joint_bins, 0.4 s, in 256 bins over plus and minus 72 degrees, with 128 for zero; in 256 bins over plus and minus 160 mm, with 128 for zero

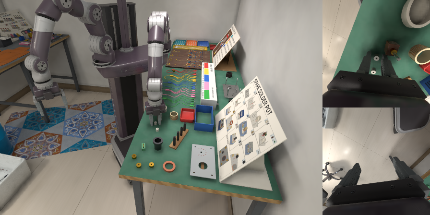R joints 60 13 38 96 0 33 -60, 239 -500 939, 0 0 -100, 0 100 0, 94. L joints -35 52 21 76 0 31 15, 435 -70 816, 0 0 -100, 33 94 0, 31. Torso joints 723. Base. Camera 1131 -452 1482, -70 42 -58, 51 86 0

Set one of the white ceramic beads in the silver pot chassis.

128 128 128 128 128 128 128 255 128 128 128 128 128 129 128 68 128 128 128 128
